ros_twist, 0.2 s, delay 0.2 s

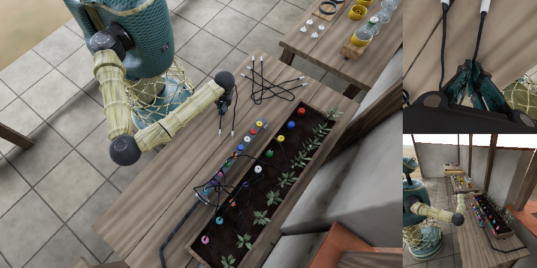R 611 -80 28, 0 -1 -100, -93 -38 0, 5. Camera 931 -605 1100, -28 30 -91, 81 59 -5

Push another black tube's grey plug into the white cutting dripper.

twist: {linear: {x: 0.000, y: 0.000, z: 0.000}, angular: {x: 0.00, y: 0.01, z: 0.00}}
gripper: {position: 0.000}
